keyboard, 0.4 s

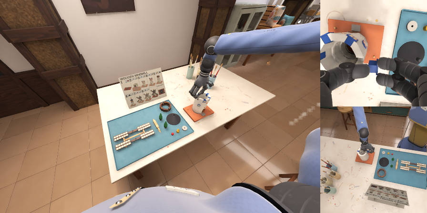R 286 554 626, 0 100 -1, -87 -1 -50, 11, tips 0 -18 159, 15 15 160, -15 15 160. Base. Head -3 47. Camera 784, 0 74 68, 100 0 0

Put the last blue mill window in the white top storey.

> d20 f5 w14 e2 x11
